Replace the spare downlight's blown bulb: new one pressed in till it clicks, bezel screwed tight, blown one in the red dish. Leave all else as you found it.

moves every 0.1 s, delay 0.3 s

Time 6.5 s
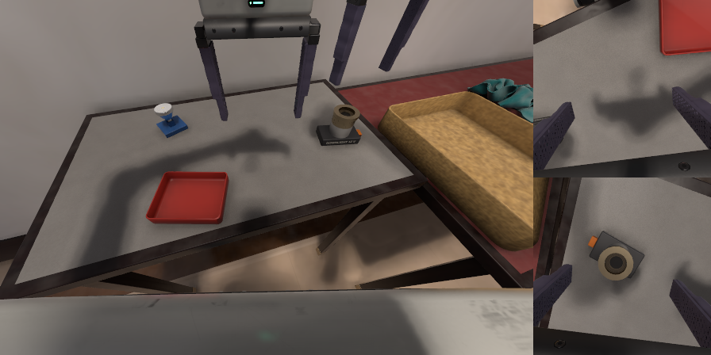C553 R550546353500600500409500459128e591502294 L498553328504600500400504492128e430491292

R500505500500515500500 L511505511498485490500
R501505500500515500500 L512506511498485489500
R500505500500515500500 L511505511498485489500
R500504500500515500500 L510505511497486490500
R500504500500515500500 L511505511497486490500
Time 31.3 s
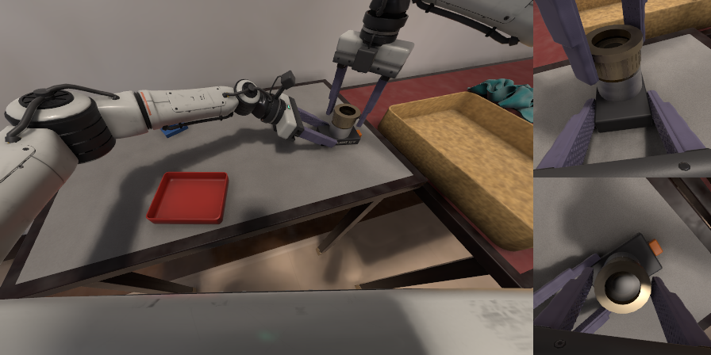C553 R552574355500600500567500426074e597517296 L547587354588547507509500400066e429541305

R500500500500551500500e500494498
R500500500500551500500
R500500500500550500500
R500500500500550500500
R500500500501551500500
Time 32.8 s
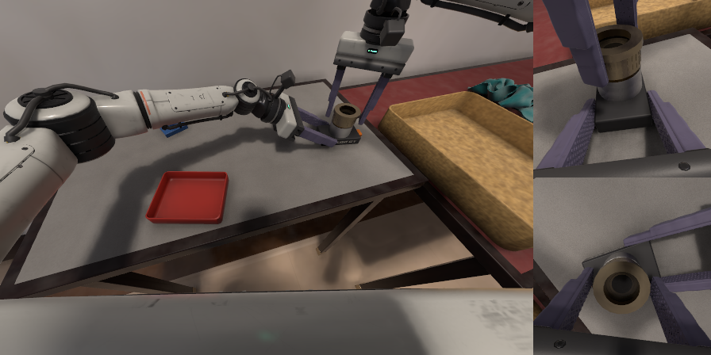C553 R552574355500600500417500556074e597511295 L547587354588547507509500400066e429541304

R500500500500518500500
R500500500500506500500
hold
R500500500500500500472
hold
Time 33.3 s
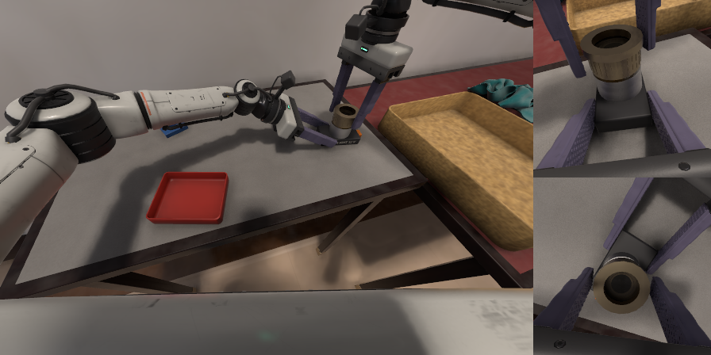C553 R552574355499600500454500589074e596510294 L547587354588547507509500400066e429541304

hold
hold
hold
hold
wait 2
R500500500500487500500
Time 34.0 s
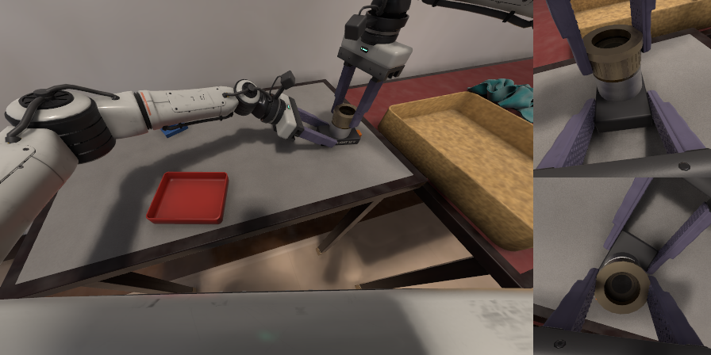C553 R552574355499600500454500589060e596510294 L547587355588547508509500400066e429541304

R500500500500473500500
R500500500500461500500
R500499500500453500500
R500499500500450500500
R500499500500450500500
R500499500500450500500
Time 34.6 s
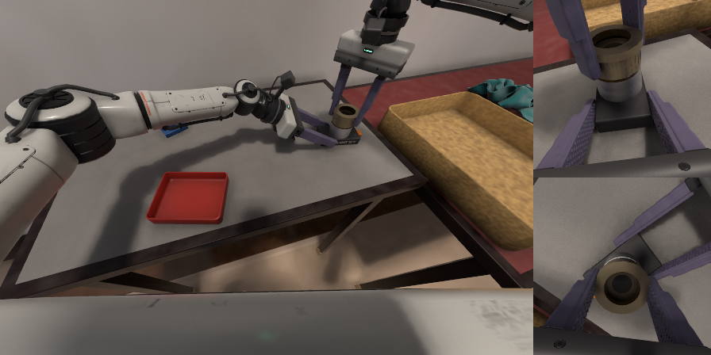C553 R552574355500600500414500552060e597512295 L547587354588547508509500400066e429541304

R500499500500449500500e500501500
R500499500500449500500
R500499500500450500500
R499498500500450500500
R499498500500449500500
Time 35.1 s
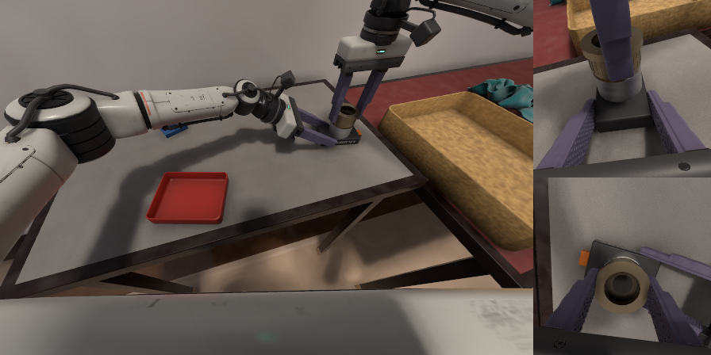C553 R552574355500600500409500459060e597513295 L547587354588547508509500400066e429541304

R499498500500449500500
R500498500500449500500
R500498500500449500500
R500498500500450500500e500500500
R500498499500450500500
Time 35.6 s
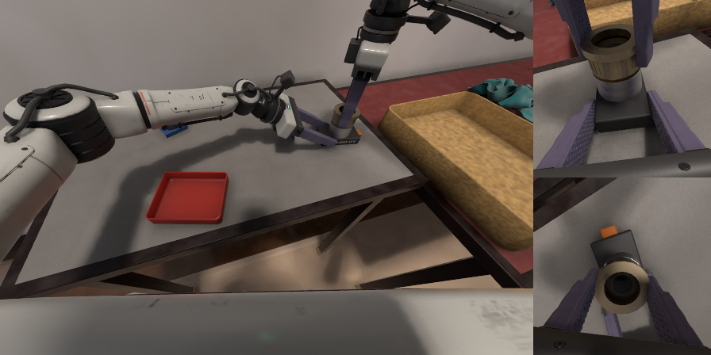C553 R552574355500600500481500402060e597516296 L546587354588547508509500400066e428541304

R499497499500449500500
R499497500500449500500
R499498500500449500500
R499498500500449500500
R500497499500451500500
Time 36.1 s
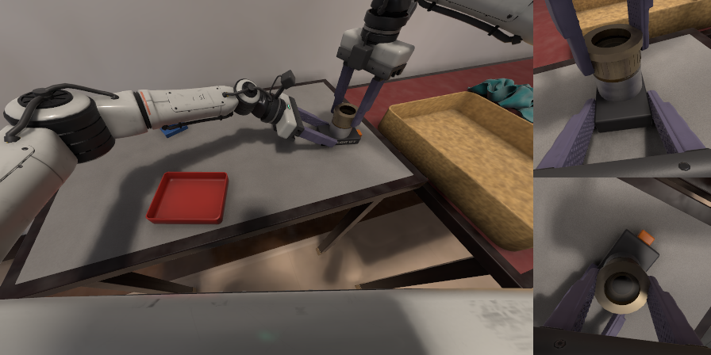C553 R552574355500600500569500428060e597517296 L546587354588547507509500400066e429541304

R500497499500458499500e499497500
R500498500500468499500
R500499500500482500500
R501498500
hold
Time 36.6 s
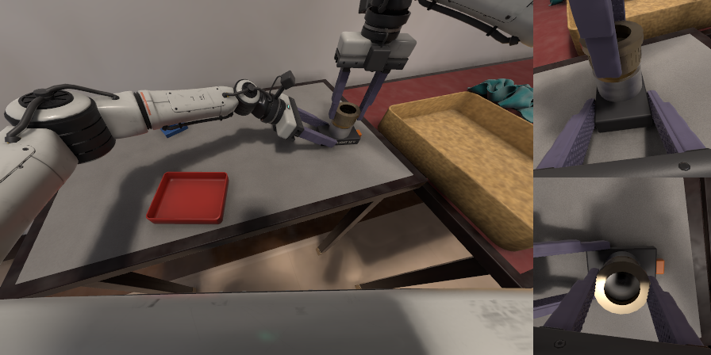C553 R552573355500600501600500502060e597518296 L547587355588547508509500400066e429541305

R500499500500500500500
hold
hold
R500490500
R500481500
R500474500
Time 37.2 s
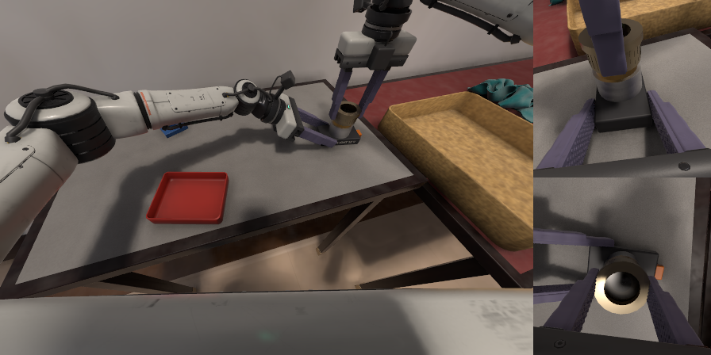C553 R552572355500600501600500507060e598518296 L546587354588547508509500400066e429541304

R500474497
R500486488500504500500
R500501478500509500500
R501510466500513500500
R501513458499516500500
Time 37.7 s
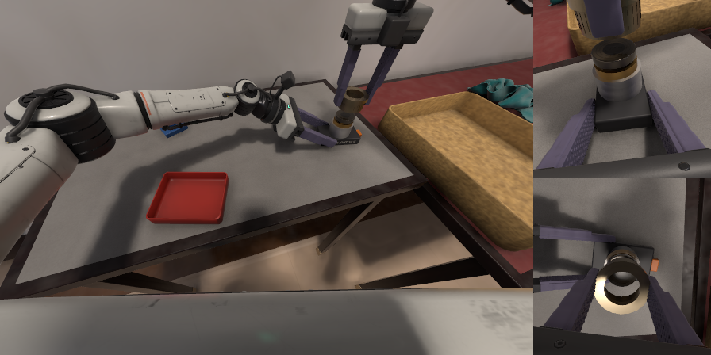C553 R552562353500600501600500505060e597513295 L547587354588547508509500400066e429541304

R501516457499518500500
R501519460499518500500e522505483
R501525468499518501500e518507486
R501530477499518501500e514510490
R500535486499517500500
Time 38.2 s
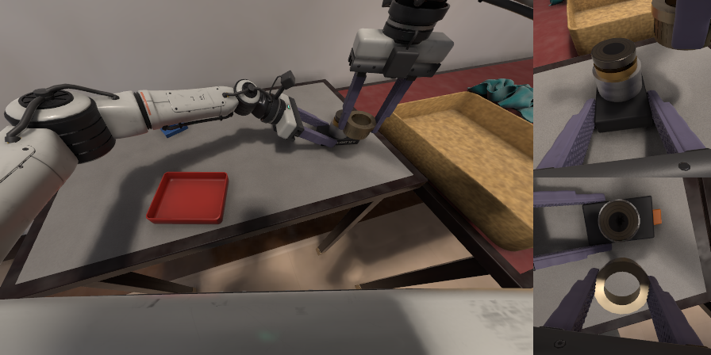C553 R552569332501600502597500475060e610516286 L546587354588547508509500400066e429541304

R500534493499514500500
R500527498499509500500
R500518500500504500516
R500509500
hold
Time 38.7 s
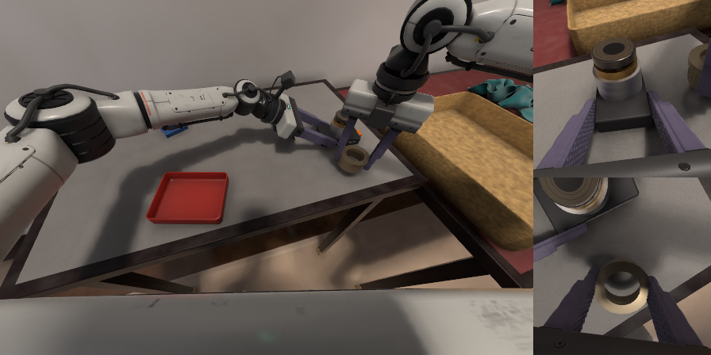C553 R553587325501600500586499450060e615522284 L546587354588547508509500400066e429541304

hold
hold
hold
R500485500500504500500
R500470501500509500500
R499458504500513501500
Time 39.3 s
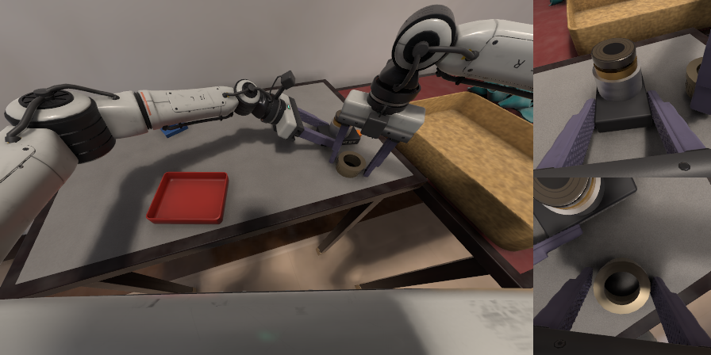C553 R553589325501600500586500449076e615523284 L547587354588547508509500400066e429541304

R500453510500517500500e491477502
R500460525500519500500
R499473539500518500500
R498487548500517500500
R499496550500516500500
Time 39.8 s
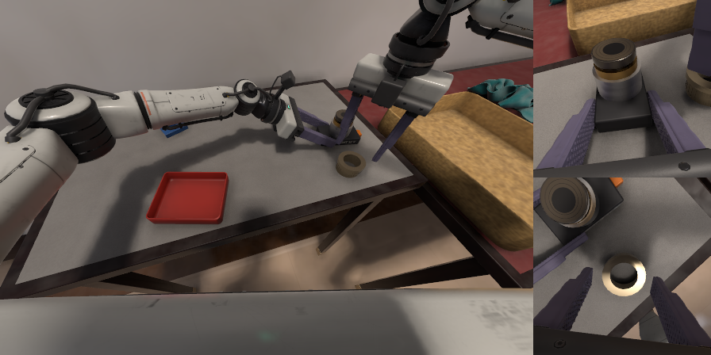C553 R553569329500600501572500431076e611514285 L547587355588547508509500400066e429541305

R499509543500515500500
R500520531501514499500
R500523517502510499500
R500521506501505500500
R500512501
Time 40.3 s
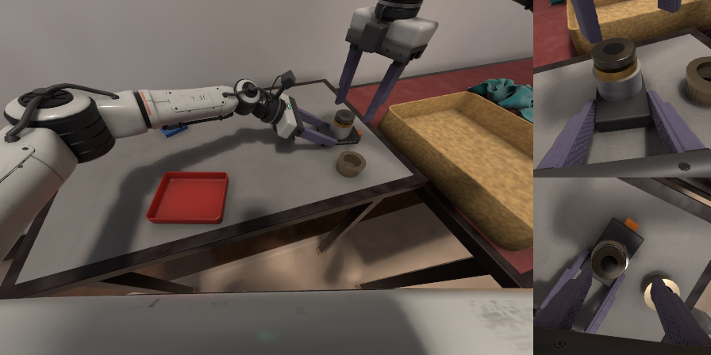C553 R552566352500600499547499412076e597514295 L547587354588547508509500400066e429541304

hold
R500500500
R500500500501500500460
R500500500500500500460
R500500500500500500460
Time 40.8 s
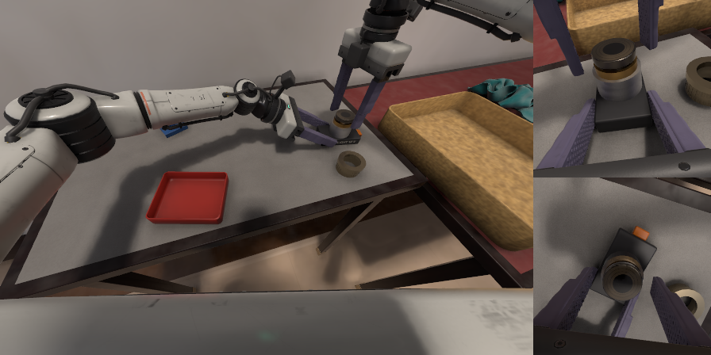C553 R552573355500600500541499409076e597516296 L547587355588547508509500400066e429541304

hold
R500500500500500500479
hold
hold
hold
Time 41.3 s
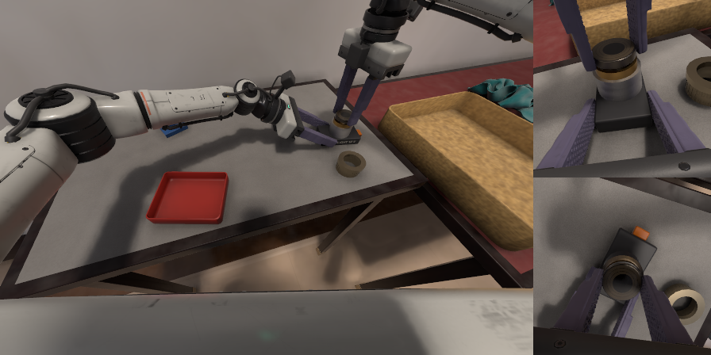C553 R552573355500600500541500409048e597516296 L547587355588547508509500400066e429541304

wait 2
R500491500
R500480500
R500467500
R500460499 L500500500500500500523
R498466494e494482497
R497479491e499486495
